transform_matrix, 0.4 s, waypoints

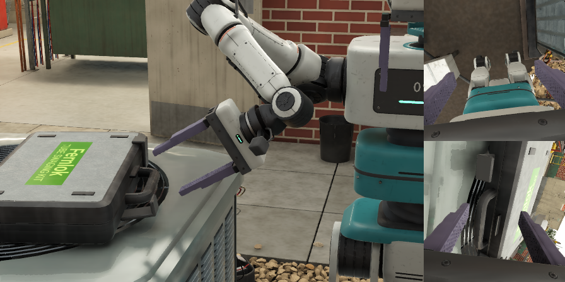R 425 -451 1107, 4 -86 -51, 10 -50 86, 81. L 305 -9 1264, 0 0 -100, 0 -100 0, 128. Camera 1611 -44 1562, -92 -26 -30, -26 96 -1
right matrix: 0.994 0.101 0.041 0.425 0.087 -0.505 -0.859 -0.451 -0.067 0.857 -0.511 1.107; gripper: 0.081
left matrix: 1.000 -0.001 -0.001 0.305 -0.001 -1.000 0.000 -0.009 -0.001 0.000 -1.000 1.264; gripper: 0.128

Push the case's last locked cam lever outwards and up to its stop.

right matrix: 0.959 0.094 -0.267 0.270 -0.195 -0.465 -0.864 -0.499 -0.206 0.880 -0.427 1.114
left matrix: 1.000 0.000 0.000 0.305 0.000 -1.000 0.000 -0.009 0.000 0.000 -1.000 1.263
